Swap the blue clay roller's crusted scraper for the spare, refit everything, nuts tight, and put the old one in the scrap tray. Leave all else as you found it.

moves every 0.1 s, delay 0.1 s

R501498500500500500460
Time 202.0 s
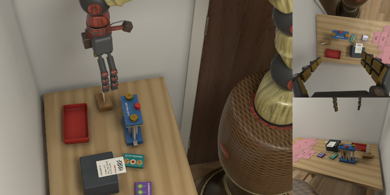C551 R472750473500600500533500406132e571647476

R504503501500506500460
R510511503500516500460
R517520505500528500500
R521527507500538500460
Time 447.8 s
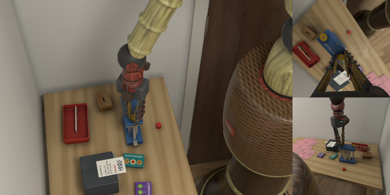C551 R493799470500600501585500447023e546640473

R500498500500562500500
R500498500500563500500
R500498501501563500500
R500498501501563500500
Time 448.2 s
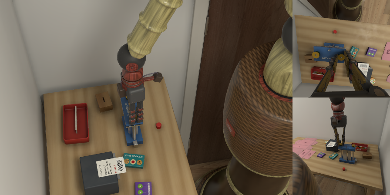C551 R493799470501600500512500401023e546640473

R500498501501563500500
R500498501501561500500
R500498501501552500500
R500498502501542500500
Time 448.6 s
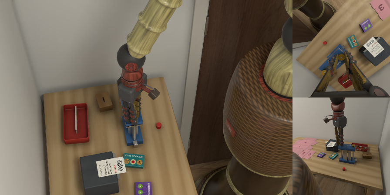C551 R493799470501600499434500425023e546640473

R500498502501536500500
R500498502501534500500
R500498502501534500500
R500498502501535500500
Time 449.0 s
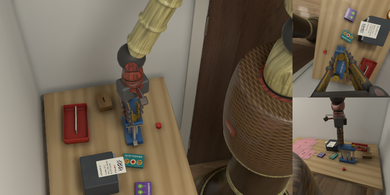C551 R493799469500600499406500465023e546640474

R500498502501535500500
R500498502501534500500
R501498502501534500500
R501498502501535500500
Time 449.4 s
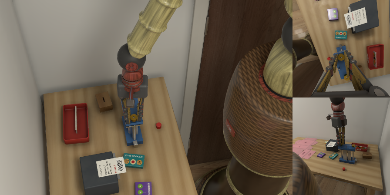C551 R493799469500600499401500513023e546640473

R501498502501535499500
R501498502500533499500
R501498502500526500500
R501498501500491500500
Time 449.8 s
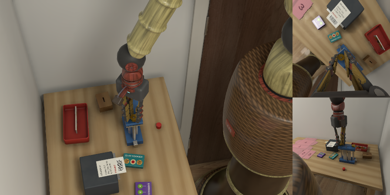C551 R493799469500600499416500554023e546640473

hold
hold
hold
hold
R501498501500516500500
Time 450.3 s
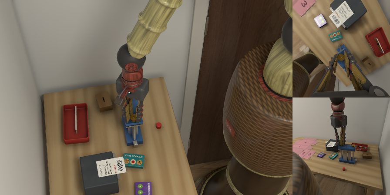C551 R493799469500600499409500540023e546640473

R501498501500532500500
R501498501500540500500
R501499501501539500500
R501499501501526500500
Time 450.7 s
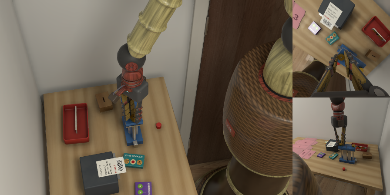C551 R493799469500600499432500574023e546640473

R502499501500512500500
hold
hold
R502498500500501500511
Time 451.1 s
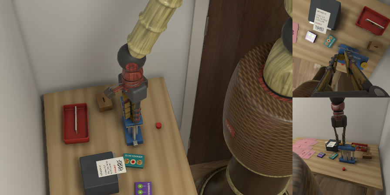C551 R493799470499600500444500583023e546639473

hold
hold
hold
hold
R501498501500501500500
